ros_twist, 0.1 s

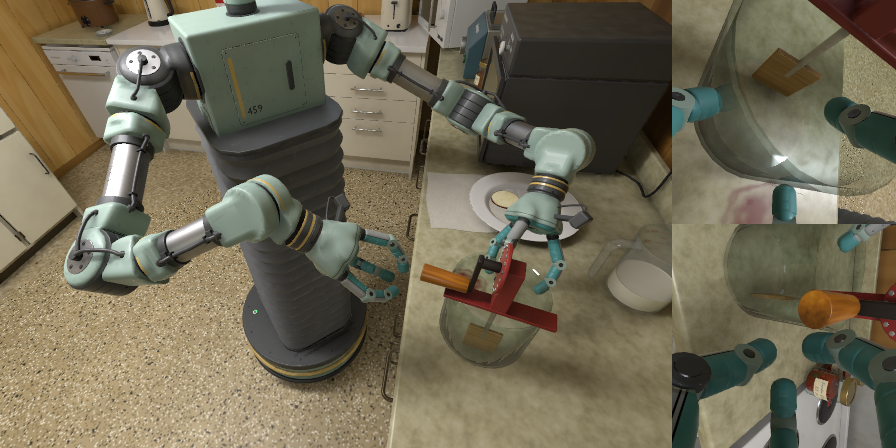R 567 -8 186, 47 64 -60, 77 2 63, 23, tips 0 -14 147, 19 11 147, -19 11 147. L 640 202 126, 32 -69 -64, -6 -69 72, 76, tips 0 37 148, 44 -26 147, -44 -25 146. Camera 822 -231 637, -64 32 -70, 50 86 -6

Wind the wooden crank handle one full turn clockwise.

right_twist: {linear: {x: 0.000, y: 0.000, z: 0.000}, angular: {x: 0.00, y: 0.00, z: 0.00}}
right_gripper: {position: 0.013}
right_thumb: {thumb_x: 0.000, thumb_y: 0.018, thumb_z: 0.001}
right_index: {index_x: -0.011, index_y: 0.000, index_z: 0.000}
right_middle: {middle_x: 0.011, middle_y: 0.000, middle_z: 0.000}
left_twist: {linear: {x: 0.000, y: 0.000, z: 0.000}, angular: {x: 0.00, y: 0.00, z: 0.00}}
left_gripper: {position: 0.058}
left_thumb: {thumb_x: 0.000, thumb_y: -0.080, thumb_z: -0.042}
left_index: {index_x: 0.000, index_y: 0.000, index_z: 0.000}
left_middle: {middle_x: 0.000, middle_y: 0.000, middle_z: 0.000}
